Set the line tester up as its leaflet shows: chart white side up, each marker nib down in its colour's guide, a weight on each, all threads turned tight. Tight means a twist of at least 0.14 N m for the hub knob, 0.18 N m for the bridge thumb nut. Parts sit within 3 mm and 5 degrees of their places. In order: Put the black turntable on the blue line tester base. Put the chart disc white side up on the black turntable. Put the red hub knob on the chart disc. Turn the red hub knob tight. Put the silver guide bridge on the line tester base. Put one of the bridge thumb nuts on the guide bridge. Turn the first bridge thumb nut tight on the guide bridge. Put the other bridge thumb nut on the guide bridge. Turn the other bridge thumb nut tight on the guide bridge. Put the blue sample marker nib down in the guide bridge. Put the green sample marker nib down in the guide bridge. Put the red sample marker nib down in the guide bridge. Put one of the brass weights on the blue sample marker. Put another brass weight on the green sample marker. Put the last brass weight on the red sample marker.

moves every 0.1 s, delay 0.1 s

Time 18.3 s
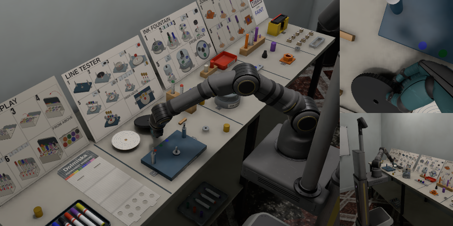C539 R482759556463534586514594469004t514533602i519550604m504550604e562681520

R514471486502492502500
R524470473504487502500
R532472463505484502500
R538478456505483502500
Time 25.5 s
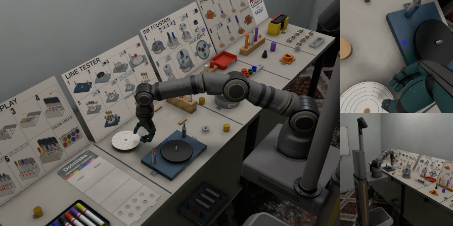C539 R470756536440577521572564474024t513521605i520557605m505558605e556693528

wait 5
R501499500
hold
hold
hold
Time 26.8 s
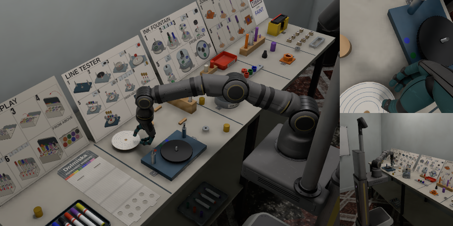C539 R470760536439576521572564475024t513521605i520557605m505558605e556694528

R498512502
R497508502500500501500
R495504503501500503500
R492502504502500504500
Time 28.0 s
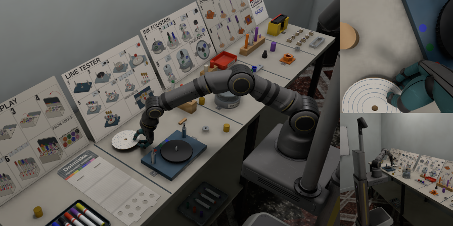C539 R466763537422556528553583482002t514536601i519549604m505551603e559686527

R505496499506500517500t499489504i501505502m500500503
R504496499506500516500t500496502i501502501m500502501
R503497500504500511500t501510497i499494499m500495498
R502499500502500506500t500501500i500499500m500498500
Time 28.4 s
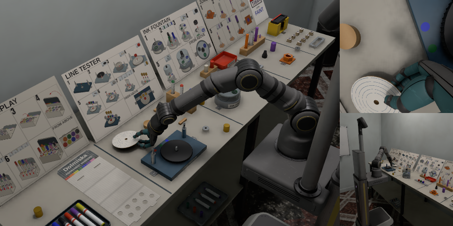C539 R467761537412537531535593488010t513529604i520552605m505551605e564678522

R501499501t500499500m500500501
Rt500503499i500499500m500498500
Rt501513495i499493498m500494497
Rt499497501i500499500m500499500
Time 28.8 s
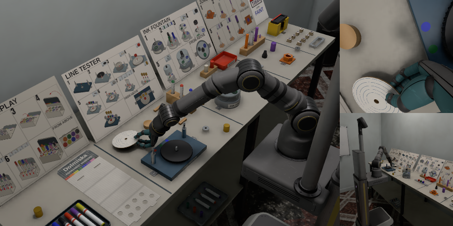C539 R468761537411534532532594489003t513534603i520549605m505549604e565677520

Rm500502501
Rt500500501i500499500m500499500
Rt501511496i499495498m500494498
Rt502517493i499492497m499491496
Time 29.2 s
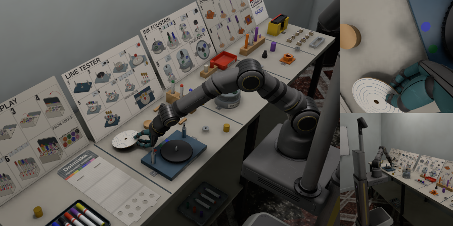C539 R468761537411534532532594489003t513533603i520548605m505548604e565677520

Rt500496501i501502501m500502501
Rt500502500i500499500m500499500
Rt501509496i499495498m500496498
Rt502516493i498492497m500492496
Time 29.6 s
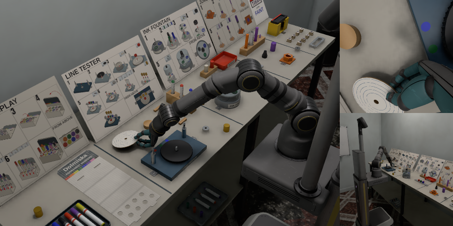C539 R468761537411534532532594489000t513535603i520548605m505547604e565677520

hold
hold
R500494501t501513494
R502487500
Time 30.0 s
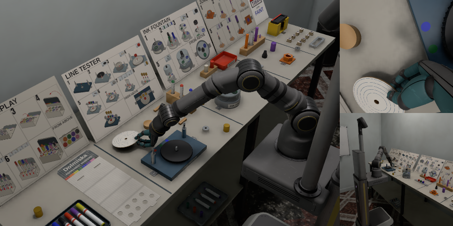C539 R468761537411534532532594489000t513537602i519547604m506546604e565677520

R508477497500502500500i499493497
R517470493499503499500
R530467486499505499500
R542470480499506499500
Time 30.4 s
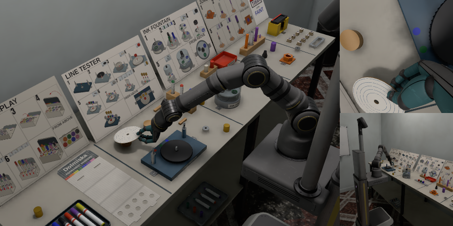C539 R471753535412534533532594488000t513537602i519546604m506546604e568673519

R551476476500507498500e541469478
R555481474500508498500
R557486473499508498500
R557491474499508498500
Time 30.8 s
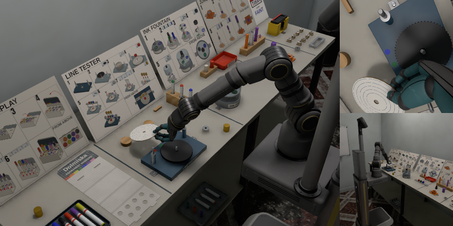C539 R489745526416536540533593485000t513537602i519546604m506546604e582662513

R557499474499508498500
R555506475499508498500
R545514479499507499500
R532519486499505499500
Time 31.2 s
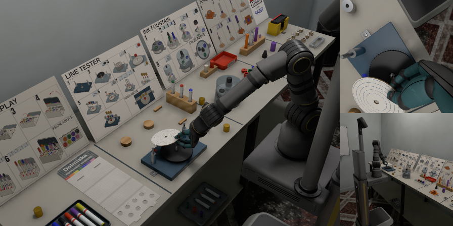C539 R509745517420538547532593480000t513537602i519546604m506546604e596655511

R517518493500503499500
R507513497500502499500
hold
R501503501m498492496
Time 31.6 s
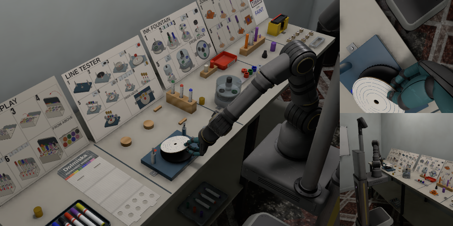C539 R515750515423538550532592479000t513537602i519546604m506546604e597655510

hold
hold
R500499501
R500500501501500500500
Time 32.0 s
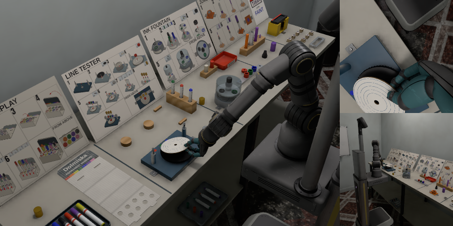C539 R515751515423539550532592479000t513537602i519546604m504545604e597655510

R502503500506498500500
R504507500510497501500
R504508500509497501500
R503508500
